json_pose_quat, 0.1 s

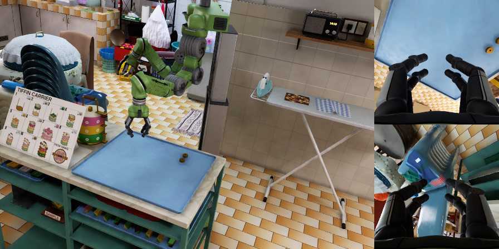R 516 -265 992, 52 -9 -85, -39 86 -33, 35, tips 18 -26 147, 18 25 146, -18 25 146, -18 -26 146. L 314 570 995, 1 0 -100, -98 -22 -1, 35, tips 18 26 147, 18 -26 147, -18 -26 147, -18 26 147. Base. Camera 183 1927 1761, -6 -89 -46, -99 1 11
{"right": {"position": [0.516, -0.265, 0.992], "rotation": [0.248, -0.239, 0.932, -0.111], "gripper": 0.035, "thumb": [0.018, -0.026, 0.147], "index": [0.018, 0.025, 0.146], "middle": [-0.018, 0.025, 0.146], "ring": [-0.018, -0.026, 0.146]}, "left": {"position": [0.314, 0.570, 0.995], "rotation": [0.003, -0.780, 0.626, -0.001], "gripper": 0.035, "thumb": [0.018, 0.026, 0.147], "index": [0.018, -0.026, 0.147], "middle": [-0.018, -0.026, 0.147], "ring": [-0.018, 0.026, 0.147]}, "base": [0.000, 0.000, 0.000]}

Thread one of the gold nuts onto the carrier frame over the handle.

{"right": {"rotation": [0.248, -0.239, 0.932, -0.112], "gripper": 0.036, "index": [0.018, 0.026, 0.146], "middle": [-0.018, 0.026, 0.146]}, "left": {"position": [0.256, 0.564, 0.971], "rotation": [-0.002, -0.887, 0.462, 0.002]}}
